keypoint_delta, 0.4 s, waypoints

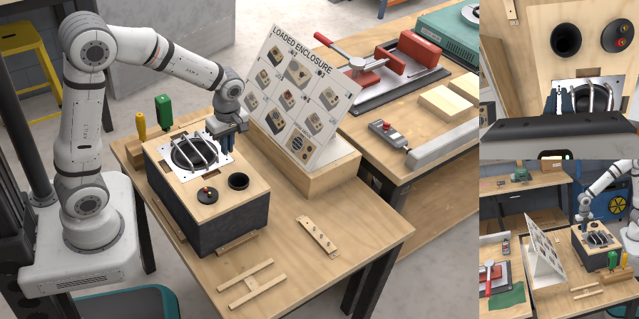R -16 930 990, 0 100 0, -84 0 -55, 8. Base. Camera 1143, 1 70 71, 100 -2 0

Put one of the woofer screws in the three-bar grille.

R499523500494501497507501505 B501500500
